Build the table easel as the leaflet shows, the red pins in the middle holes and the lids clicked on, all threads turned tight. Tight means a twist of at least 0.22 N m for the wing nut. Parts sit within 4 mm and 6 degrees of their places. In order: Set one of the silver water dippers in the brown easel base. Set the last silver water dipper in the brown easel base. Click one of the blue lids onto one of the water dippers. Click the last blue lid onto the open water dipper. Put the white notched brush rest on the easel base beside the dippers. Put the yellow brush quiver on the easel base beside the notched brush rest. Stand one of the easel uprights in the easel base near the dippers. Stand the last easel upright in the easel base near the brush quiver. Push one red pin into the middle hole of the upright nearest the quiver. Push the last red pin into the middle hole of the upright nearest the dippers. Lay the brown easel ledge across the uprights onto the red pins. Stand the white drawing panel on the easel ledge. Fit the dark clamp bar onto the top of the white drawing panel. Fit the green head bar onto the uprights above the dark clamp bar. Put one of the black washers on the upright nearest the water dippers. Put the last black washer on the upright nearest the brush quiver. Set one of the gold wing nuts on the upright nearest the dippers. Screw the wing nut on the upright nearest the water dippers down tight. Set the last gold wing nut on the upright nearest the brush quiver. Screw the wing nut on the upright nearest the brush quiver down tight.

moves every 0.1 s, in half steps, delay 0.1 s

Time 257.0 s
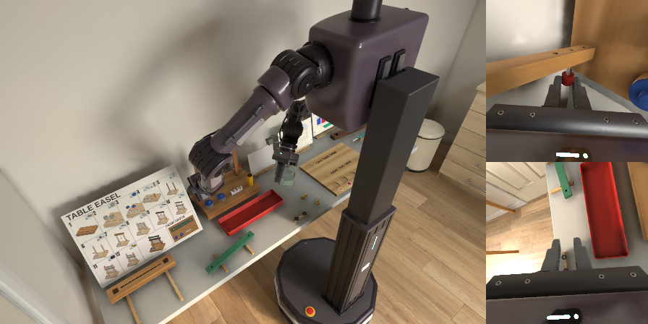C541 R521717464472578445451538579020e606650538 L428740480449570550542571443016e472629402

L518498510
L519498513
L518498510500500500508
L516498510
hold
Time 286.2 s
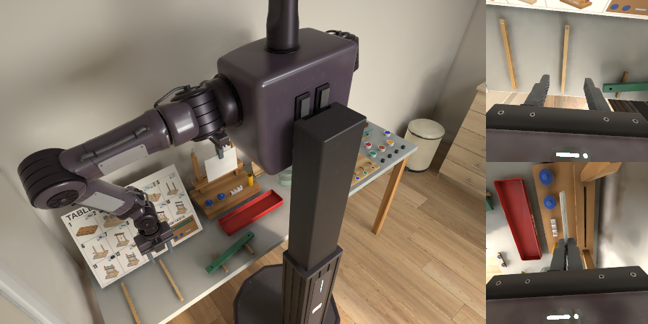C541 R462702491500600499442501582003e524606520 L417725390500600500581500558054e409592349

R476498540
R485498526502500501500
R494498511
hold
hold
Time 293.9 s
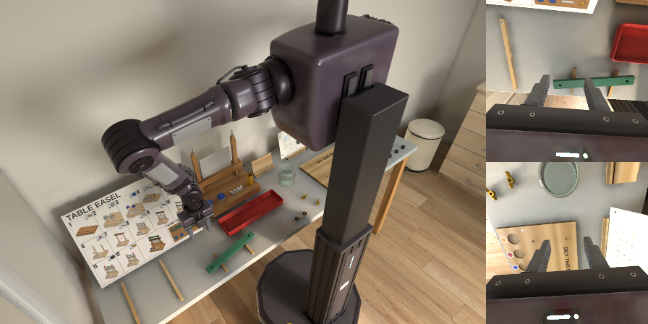C541 R559719526500600500442500581052e616605557 L454725416500600500581500558054e448592377

B499436499
B500437500
B500439500
B500443499
B499448499
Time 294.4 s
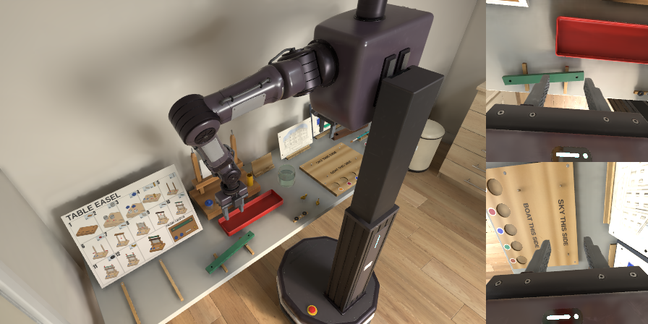C541 R585719545500600500442500582052e639605573 L480725434499600500582501558054e471592393

B500454500
B500460500
B500467500
B499474500
B500483500
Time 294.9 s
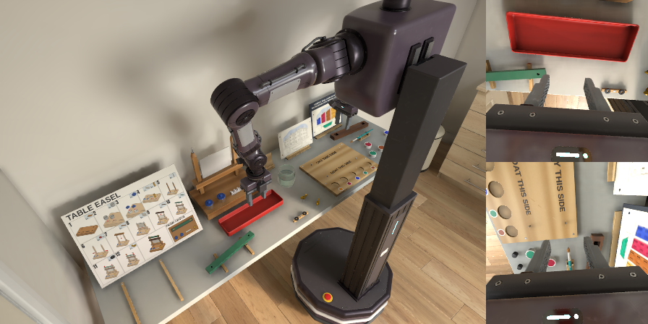C541 R607719560500600500442500582052e661605588 L501725450499600500582501558054e493592409

B500492500
hold
hold
hold
hold
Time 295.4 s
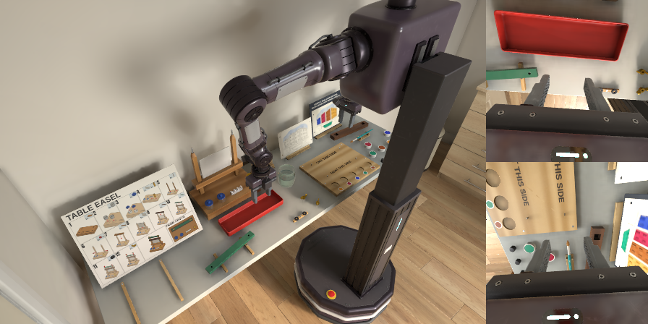C541 R609719561500600500442500582052e663605589 L503725451500600500582500558054e495592410

hold
R508504507499500502500
R522520529496502505500
R535536552495506509500
R543544566494506513500
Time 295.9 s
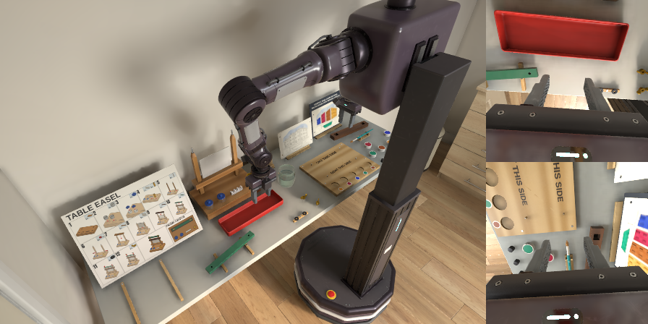C541 R611721564499600499443500582052e666605589 L504725451500600500582500558054e495592410

R544544568494506513500
R544544570494506513500
R542544567494506513500
R542544567494506511500
R542542567494506511500
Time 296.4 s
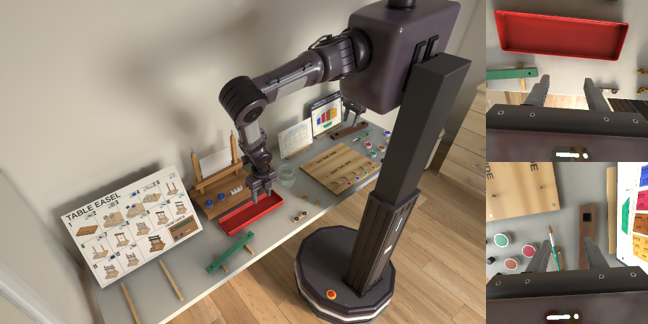C541 R622734583487599493448499585052e677605585 L504725451500600500582500558054e495592410

R541540565492506512500
R537538559492504510500
R527528543496502507500
R517516525499502504500
R507506511501502503500
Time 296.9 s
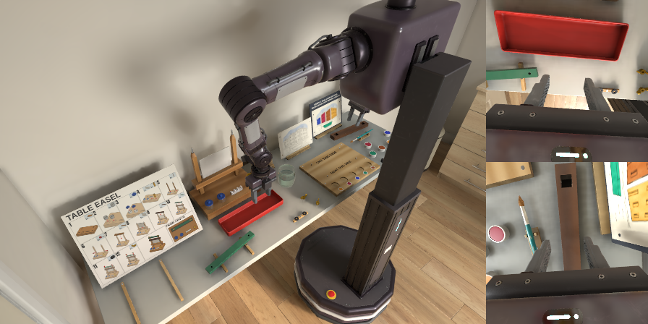C541 R633745600478597487451501587052e676611584 L504725452499600500582501558054e495592410

hold
hold
R503500497
R501504498
R496520494
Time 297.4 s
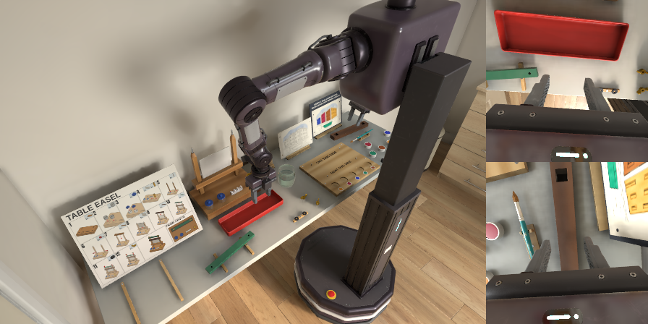C541 R634746601477597488452500588052e676612584 L504725451500600500582500558054e495592410

R490536492498500499500
R488542492
R490538492
R494530494
R498520495
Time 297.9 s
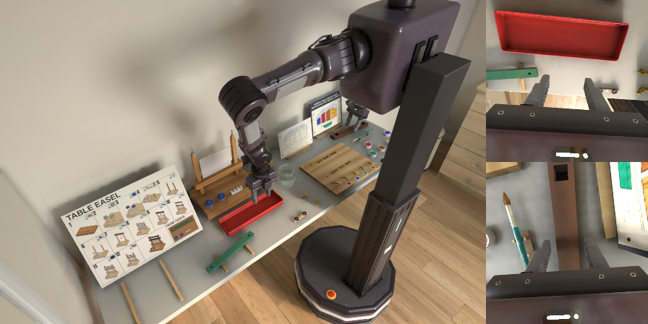C541 R631755600477596486452501588052e669619583 L504725451500600500582500558054e495592410

R499510497
hold
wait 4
R501498498
hold
hold
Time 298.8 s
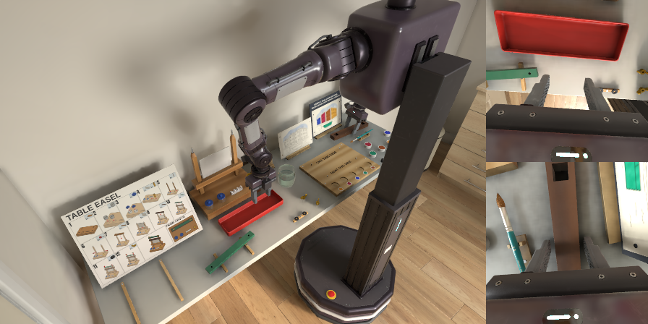C541 R630757599477596487452501588052e667622582 L504725451500600500582500558054e495592410

hold
R500500500500500500460
R500500500500500500460
R501498498500500500460
hold
R503498499502500501462
hold
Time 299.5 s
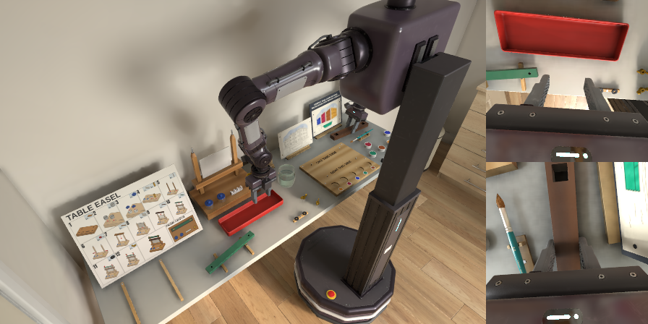C541 R630757599477597487452501588036e667621582 L504725451500600500582500558054e495592410

R503500499500500500500
R501500498
hold
hold
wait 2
R501478498
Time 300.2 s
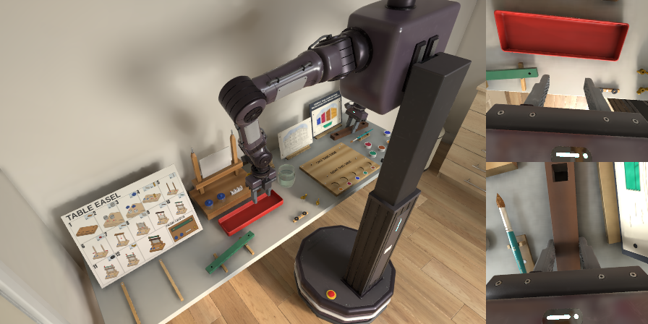C541 R630757599477597487452501588035e667621582 L504725451500600500582501558054e495592410

R496456494
R480442485
R465438473
R449438463e509462511
R441440456e501468511
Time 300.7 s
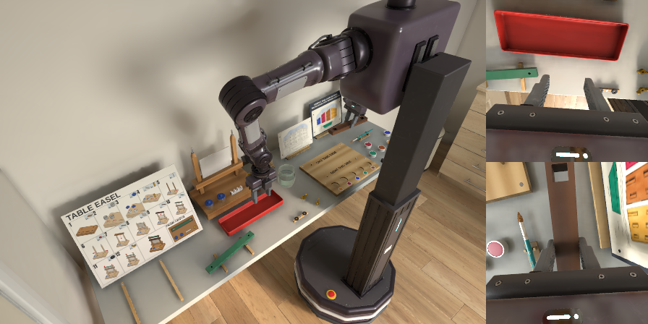C541 R624744595477597487452500588035e673613584 L504725451499600500582501558054e495592410

R440440454
R438440453
R439442456
R439440456
R440440454
